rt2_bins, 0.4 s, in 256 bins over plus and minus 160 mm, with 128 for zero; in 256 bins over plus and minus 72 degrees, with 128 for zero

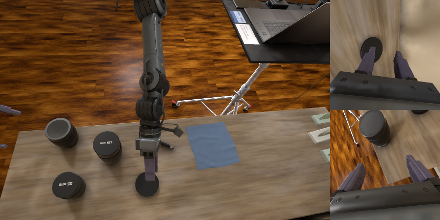R 525 -78 967, -1 63 -77, 95 -23 -20, 94. L 697 349 917, 78 -3 -63, 60 -28 75, 44. Camera 813 312 1515, -49 16 -86, 14 98 10

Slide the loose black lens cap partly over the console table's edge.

0 128 128 128 128 128 128 0 144 126 114 128 128 128 255
